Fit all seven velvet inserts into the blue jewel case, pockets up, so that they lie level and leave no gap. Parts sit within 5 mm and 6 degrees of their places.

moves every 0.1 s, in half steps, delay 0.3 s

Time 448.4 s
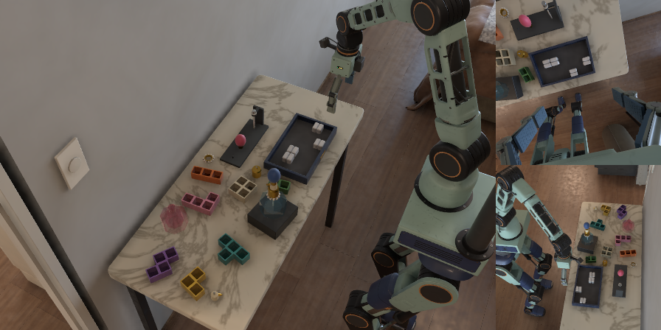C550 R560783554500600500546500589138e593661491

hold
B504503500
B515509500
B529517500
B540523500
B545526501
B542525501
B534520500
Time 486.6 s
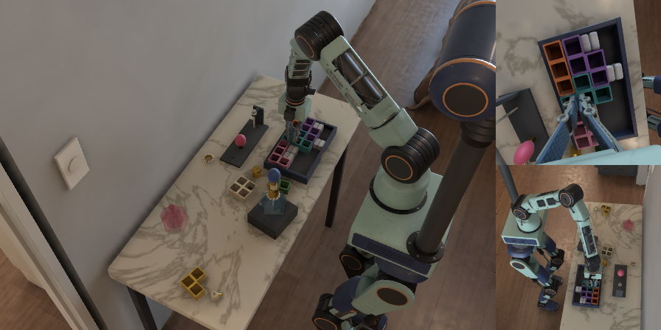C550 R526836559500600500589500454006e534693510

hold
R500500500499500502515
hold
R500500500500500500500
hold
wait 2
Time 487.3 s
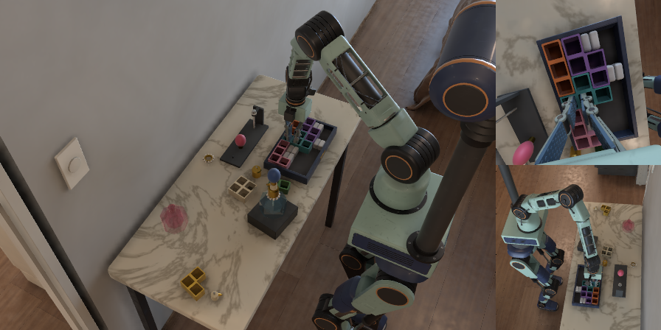C550 R526836559499600500589501454018e534693511

hold
R500468500
R497438498
R479426475500502500500
R457434451500506500500
R438454432498508499500
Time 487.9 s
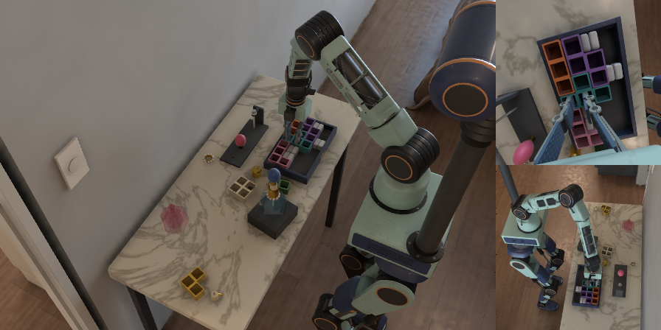C550 R526833559499600500589501454021e534691510

R431476422498508499500
R424490414498510499500
R424496414500510500500
R424504414500510500500
R426510418500510500500
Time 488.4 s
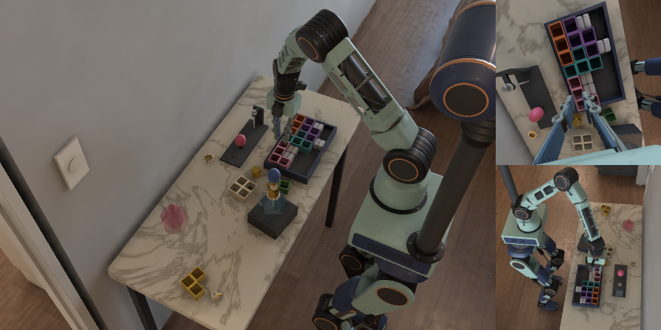C550 R514819545499600500587501450021e532681492

R426522418498508499500
R431536422498508499500
R450550443499506502500
R472556467500504503500
R490544487
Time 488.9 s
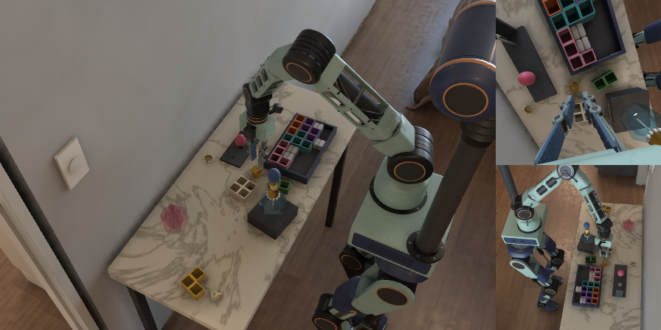C550 R494820522500600500582500442021e523682475

R495524496
R499508502
hold
hold
hold
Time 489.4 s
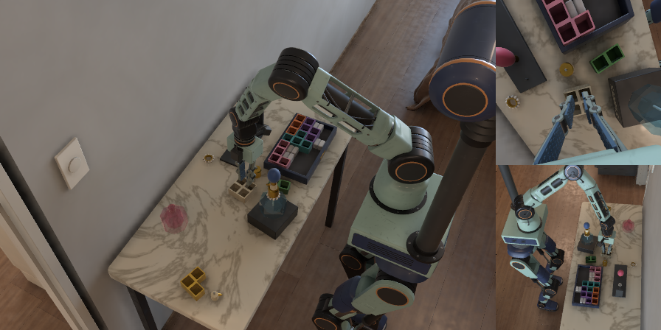C550 R486832513499600500579501439021e516690472

R500508500498500499500
R500518500
R500530500
R501538498
R502528501
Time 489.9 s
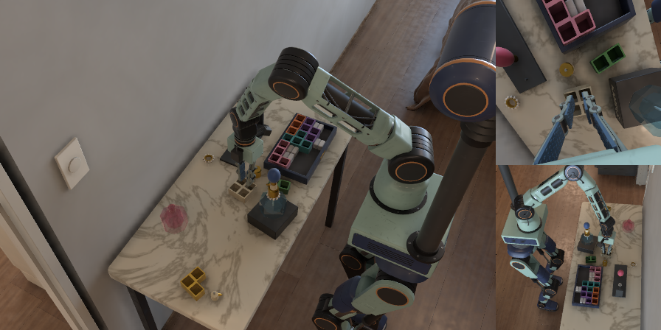C550 R486833513499600500579500439021e516690473

hold
hold
R500498500500500500479
hold
hold
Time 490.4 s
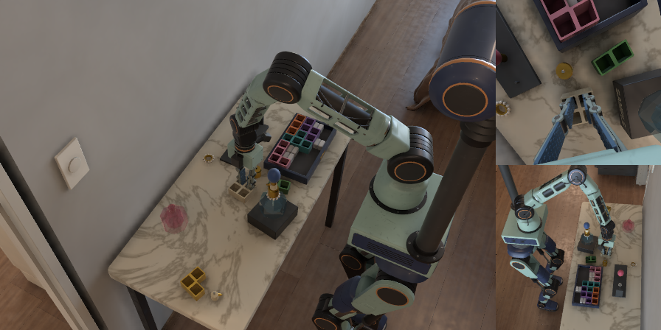C550 R486840513500600499579500439021e514695476

hold
hold
hold
hold
hold
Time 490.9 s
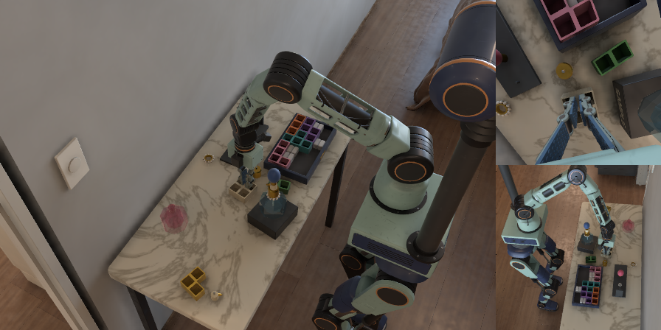C550 R486839513500600499579500439006e514695476

R500472500
R500440500
R500416497
R506408502
R537424517500496500500
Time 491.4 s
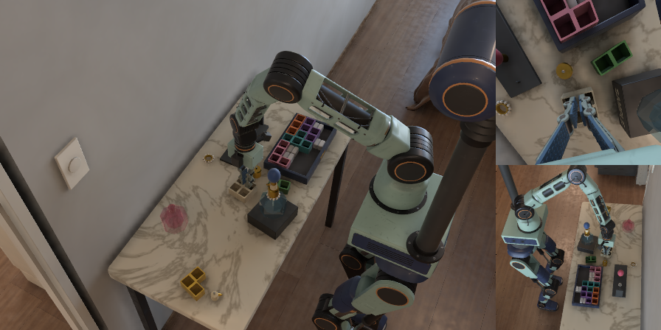C550 R486837513500600500580500439006e515693475

R574450535500492500500
R596474546500492500500
R603490549500490497500
R604500547500488497500
R604504547500488500500e537486547
